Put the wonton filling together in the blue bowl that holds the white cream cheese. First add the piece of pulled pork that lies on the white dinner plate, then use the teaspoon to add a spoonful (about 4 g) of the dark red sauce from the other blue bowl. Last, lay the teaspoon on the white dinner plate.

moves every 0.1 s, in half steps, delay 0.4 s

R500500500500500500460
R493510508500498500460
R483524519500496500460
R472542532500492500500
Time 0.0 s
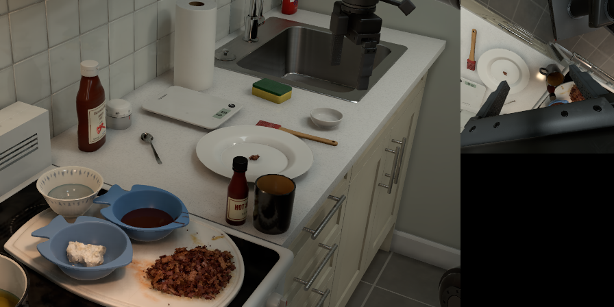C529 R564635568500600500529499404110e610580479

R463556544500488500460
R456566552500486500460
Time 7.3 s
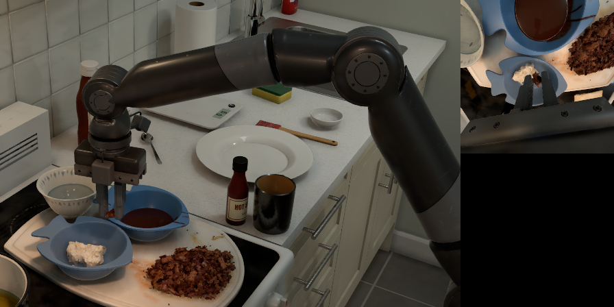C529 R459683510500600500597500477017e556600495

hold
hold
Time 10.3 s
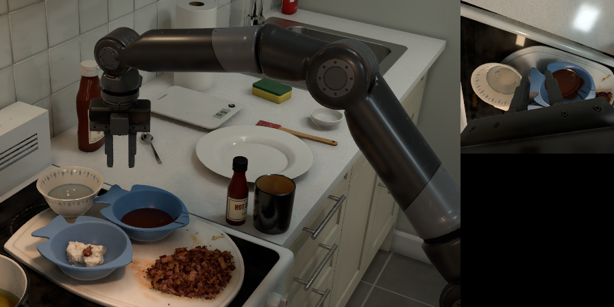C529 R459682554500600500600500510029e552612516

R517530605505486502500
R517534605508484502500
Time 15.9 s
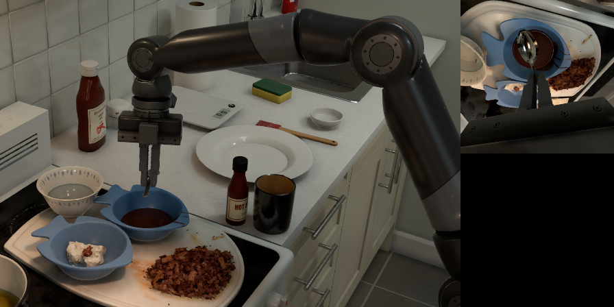C529 R473679529500597477600500498006e567599511

R499500498497500499500
R500496491485500502500
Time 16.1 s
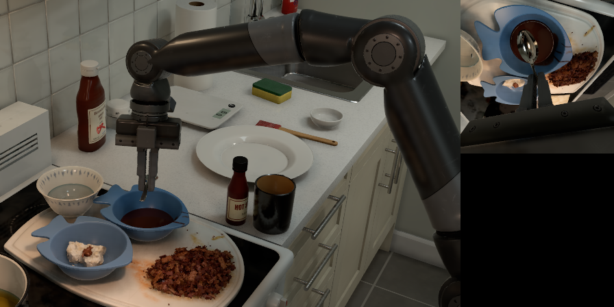C529 R473679526499597476600500497006e567599510

R499494482473500501500
R498494476467500502500
R499496473463500503500
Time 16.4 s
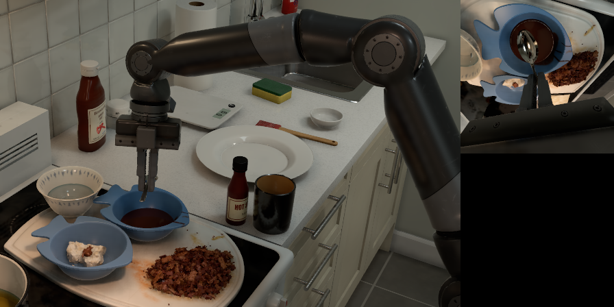C529 R473679526499597476600500497006e567599510

R500494475461500504500
R498496480461500504500
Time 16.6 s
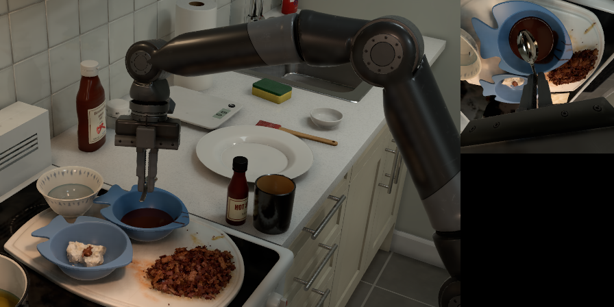C529 R473679525499596471600500497006e567599511

R498498485460500502500
R500504488462500501500
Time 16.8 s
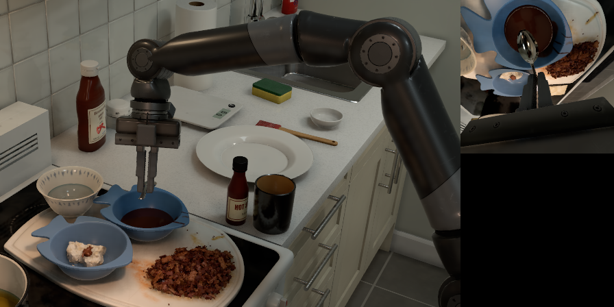C529 R473678523499592460600500497006e566601514

R500518488467500502500
R499532487470500503500
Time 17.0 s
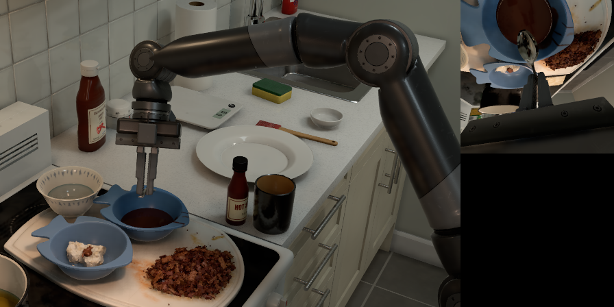C529 R473678520498585447600500497006e566603518

R498538492476500502500
R500536500482500501500
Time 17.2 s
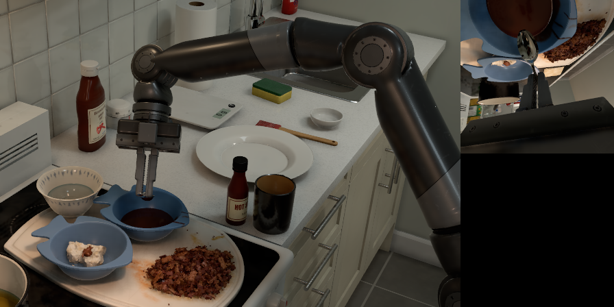C529 R472677518497576436600501497006e566606523

R500530500
R500526500504500500500
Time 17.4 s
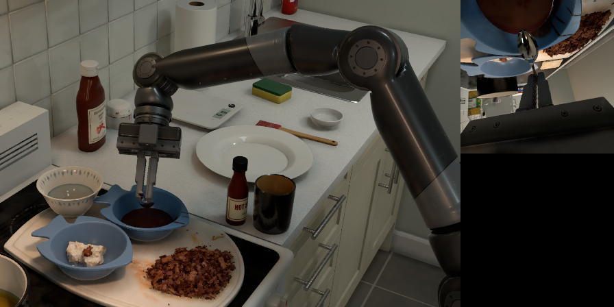C529 R473679517497568427600501497006e565610527

R501524511524500498500
R502522524539500496500
